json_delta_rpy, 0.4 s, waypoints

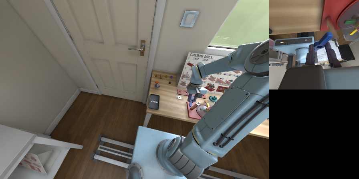R 396 -92 131, -44 -9 -89, 20 -98 0, 27. Base. Camera 12 202 660, 58 14 -80, 23 -97 0

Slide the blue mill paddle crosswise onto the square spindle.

{"arm": {"position": {"x": 2.9, "y": -65.1, "z": 46.1}, "rotation": {"roll": 0.4, "pitch": 0.1, "yaw": -27.4}, "grip": 0.00}}
